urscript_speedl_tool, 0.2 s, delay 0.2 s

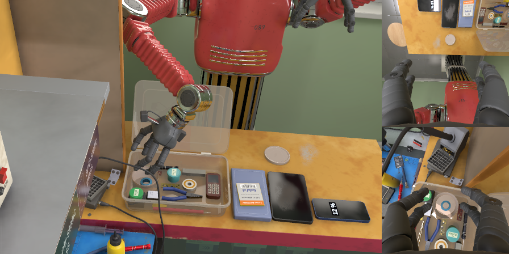R -74 821 888, -56 82 -11, -19 0 98, 63, tips 18 -40 147, 18 39 147, -18 39 147, -18 -39 147. L 392 479 1097, 0 100 0, -100 0 3, 126, tips 18 74 147, 18 -74 147, -18 -74 147, -18 74 147. Camera 933, 5 62 78, 100 -8 0

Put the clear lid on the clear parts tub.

speedl(in_tool([-0.057, -0.019, -0.109, 0.07, -0.03, -0.11]), a=5) # right
rq_move(104) # right
set_thumb([0.000, -0.030, 0.000]) # right
set_index([0.000, 0.031, 0.000]) # right
set_middle([0.000, 0.031, 0.000]) # right
set_ring([0.000, -0.028, 0.000]) # right
speedl(in_tool([0.000, 0.000, 0.000, 0.00, 0.00, 0.00]), a=5) # left
rq_move(0) # left
set_thumb([0.000, 0.000, 0.000]) # left
set_index([0.000, 0.000, 0.000]) # left
set_middle([0.000, 0.000, 0.000]) # left
set_ring([0.000, 0.000, 0.000]) # left
